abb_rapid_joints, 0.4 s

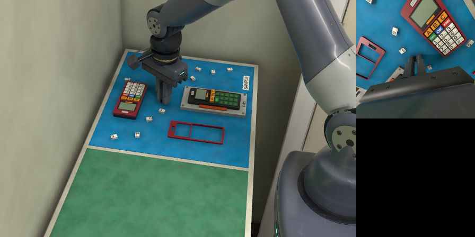R joints 35 51 83 0 46 89, 457 -280 16, 0 -1 -100, 83 -55 0, 9. Torso joints 537. Base. Camera 318 643 772, 8 -74 -66, -99 -15 5
MoveAbsJ [35.1,50.6,83.2,-0.2,45.9,88.6], vmax, fine, tool0;
g_MoveTo 9.1;
Set_torso [536.7];
Set_base [0.0,0.0,0.0];

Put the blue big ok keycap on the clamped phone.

MoveAbsJ [36.2,47.2,85.2,-0.2,47.4,84.5], vmax, fine, tool0;
g_MoveTo 8.1;
